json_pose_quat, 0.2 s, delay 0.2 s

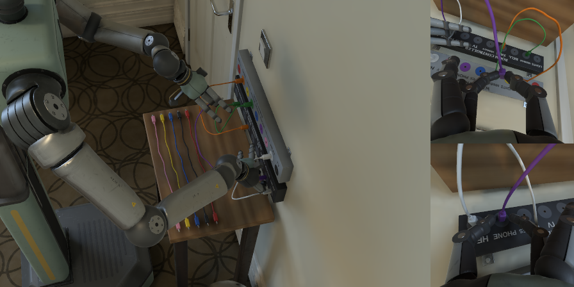R 653 -160 108, 56 23 -79, -15 97 17, 23, tips 0 -21 145, 23 103 129, 0 20 146, -23 103 129. L 550 68 260, 63 -7 -78, -12 98 -18, 6, tips 0 12 144, 23 -80 145, 0 -11 146, -23 -78 145. Base. Camera 241 -971 1551, 17 55 -82, 97 -24 4
{"right": {"position": [0.653, -0.160, 0.108], "rotation": [0.303, -0.044, 0.946, 0.106], "gripper": 0.023, "thumb": [0.000, -0.021, 0.145], "index": [0.023, 0.103, 0.129], "middle": [0.000, 0.020, 0.146], "ring": [-0.023, 0.103, 0.129]}, "left": {"position": [0.550, 0.068, 0.260], "rotation": [0.328, -0.087, 0.938, -0.065], "gripper": 0.006, "thumb": [0.000, 0.012, 0.144], "index": [0.023, -0.080, 0.145], "middle": [0.000, -0.011, 0.146], "ring": [-0.023, -0.078, 0.145]}, "base": [0.000, 0.000, 0.000]}

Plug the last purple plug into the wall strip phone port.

{"right": {"position": [0.621, -0.172, 0.150], "thumb": [0.000, -0.022, 0.145], "index": [0.023, 0.102, 0.130], "middle": [0.000, 0.019, 0.146]}, "left": {"position": [0.550, 0.068, 0.261], "gripper": 0.000, "thumb": [0.000, -0.020, 0.124], "index": [0.023, -0.079, 0.145], "middle": [0.000, 0.034, 0.111], "ring": [-0.023, -0.079, 0.145]}}
